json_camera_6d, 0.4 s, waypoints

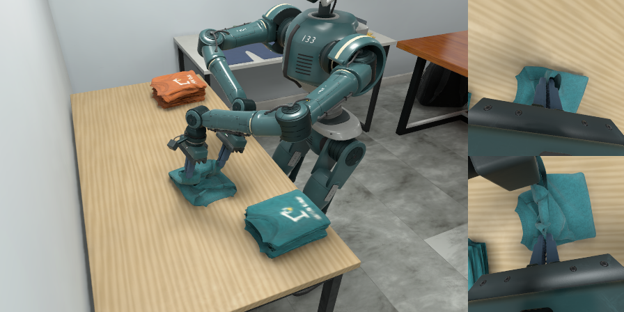R -45 21 1261, -37 83 41, -50 -55 67, 4. L -150 57 1209, -21 83 51, -52 -54 66, 4. Base. Camera 1619, 0 -82 -57
{"right": {"position": [-0.045, 0.021, 1.261], "rotation": [-0.785, -0.040, -0.619, -0.500, -0.550, 0.669], "gripper": 0.004}, "left": {"position": [-0.150, 0.057, 1.209], "rotation": [-0.830, 0.126, -0.544, -0.517, -0.541, 0.664], "gripper": 0.004}, "base": [0.000, 0.000, 0.000]}

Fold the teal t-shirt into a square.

{"right": {"position": [-0.042, 0.025, 1.261], "rotation": [-0.784, -0.042, -0.620, -0.491, -0.570, 0.659], "gripper": 0.000}, "left": {"position": [-0.147, 0.060, 1.209], "rotation": [-0.829, 0.124, -0.545, -0.512, -0.560, 0.652], "gripper": 0.000}, "base": [0.000, 0.000, 0.000]}
